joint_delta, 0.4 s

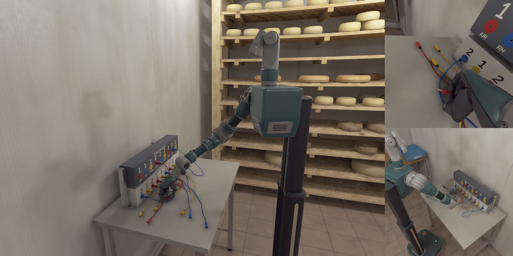R joints 28 33 -56 75 35 -33 31, 552 -105 1, -4 19 -98, 98 21 0, 0, tips 18 35 106, 19 57 108, 7 44 67, -10 40 59, -21 39 54. Torso joints 867. Base. Camera 411 1027 733, -1 -96 -27, -100 1 -2

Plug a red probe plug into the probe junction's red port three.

R486539525570495463533501t501508496i501493496m500501496r499502498l500501499 B500500500
